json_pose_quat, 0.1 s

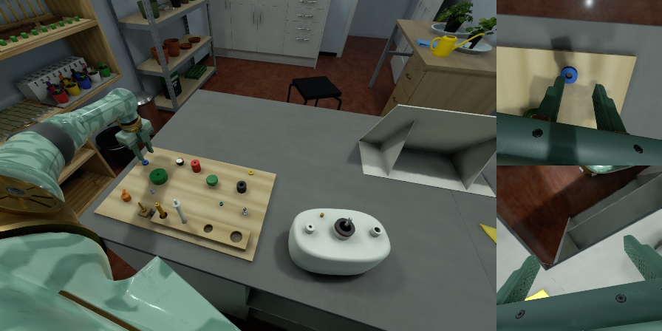R 305 -290 189, 0 0 -100, 0 100 0, 110. L 387 683 48, 0 -1 -100, 99 16 0, 37. Base. Head 35 47. Camera 141 46 599, 56 39 -74, 57 -82 0
{"right": {"position": [0.305, -0.290, 0.189], "rotation": [0.001, 0.000, -1.000, 0.000], "gripper": 0.110}, "left": {"position": [0.387, 0.683, 0.048], "rotation": [0.000, 0.648, 0.762, -0.003], "gripper": 0.037}, "base": [0.000, 0.000, 0.000], "head": [0.610, 0.826]}

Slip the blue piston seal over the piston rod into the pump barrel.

{"left": {"position": [0.383, 0.682, 0.046]}}
